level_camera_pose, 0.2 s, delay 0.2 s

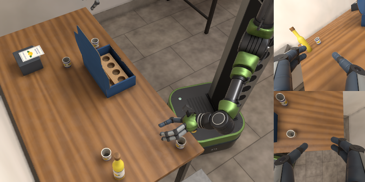R -256 891 1275, -42 91 -3, -58 -24 78, 61, tips 0 -40 146, 12 39 147, -12 39 147. L 116 981 538, -94 28 -18, -1 51 86, 68, tips 0 43 146, 12 -42 147, -12 -42 147. Base. Camera 1099, 1 80 60, 100 -1 0
R436723569458591497442476578061t500500500i500500500m500500500 L529745385406528482499551586068t500500500i500500500m500500500 B500500500

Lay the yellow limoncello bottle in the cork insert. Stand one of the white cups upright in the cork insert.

R435723569458591497442476578061t500499500 L528746385406528482499551586068 B584487566
